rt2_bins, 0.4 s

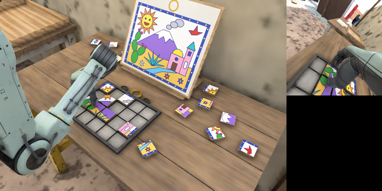R 350 160 40, 0 0 -100, 0 100 0, 57, tips 19 17 149, 31 93 150, 8 94 150, -13 51 69. Base. Camera -19 -452 674, 56 47 -68, 64 -76 0

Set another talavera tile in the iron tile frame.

0 135 106 141 128 129 113 87 128 123 128 128 133 128 128 133 128 128 126 133 128 128 128
